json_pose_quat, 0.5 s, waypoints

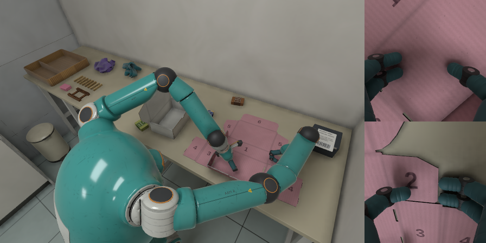R 634 -299 2, -7 18 -98, 35 -92 -19, 34, tips 0 -27 129, 12 24 129, -12 24 129. L 477 -146 15, 37 -13 -92, -44 -89 -6, 60, tips 0 38 137, 12 -38 139, -12 -38 138. Base. Camera 19 -471 855, 38 59 -71, 78 -61 -10
{"right": {"position": [0.634, -0.299, 0.002], "rotation": [0.093, -0.979, -0.180, 0.021], "gripper": 0.034, "thumb": [0.000, -0.027, 0.129], "index": [0.012, 0.024, 0.129], "middle": [-0.012, 0.024, 0.129]}, "left": {"position": [0.477, -0.146, 0.015], "rotation": [0.018, 0.953, -0.230, 0.197], "gripper": 0.060, "thumb": [0.000, 0.038, 0.137], "index": [0.012, -0.038, 0.139], "middle": [-0.012, -0.038, 0.138]}, "base": [0.000, 0.000, 0.000]}

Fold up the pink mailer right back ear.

{"right": {"position": [0.630, -0.286, 0.012], "rotation": [0.099, -0.978, -0.181, 0.024], "gripper": 0.039, "thumb": [0.000, -0.026, 0.129], "index": [0.012, 0.028, 0.132], "middle": [-0.012, 0.029, 0.132]}, "left": {"position": [0.477, -0.144, 0.006], "rotation": [0.013, 0.953, -0.231, 0.194], "gripper": 0.064, "thumb": [0.000, 0.042, 0.139], "middle": [-0.012, -0.040, 0.140]}}
